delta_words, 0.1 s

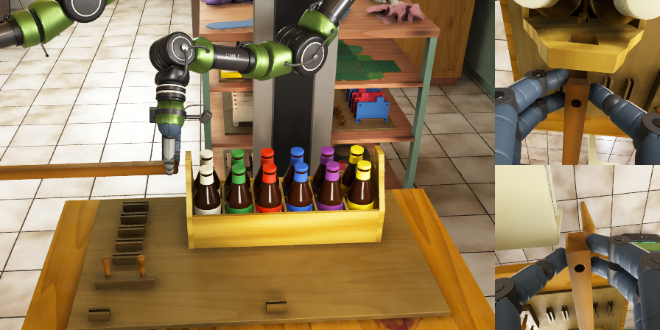R -611 664 1097, 14 99 4, -6 -4 100, 14, tips 0 -15 144, 12 16 146, -12 16 146. L -165 661 1125, -7 100 3, 5 3 -100, 15, tips 0 16 145, 12 -16 147, -12 -16 147. Base. Camera 1599, 0 51 86, 100 0 0

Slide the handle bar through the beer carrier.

R right 15 up 2 away 3 tipaway 0 close 14t500518492i500482493m500481492 L right 11 near 1 tipaway 0 close 15t500494498i500505498m500506498 B500500500
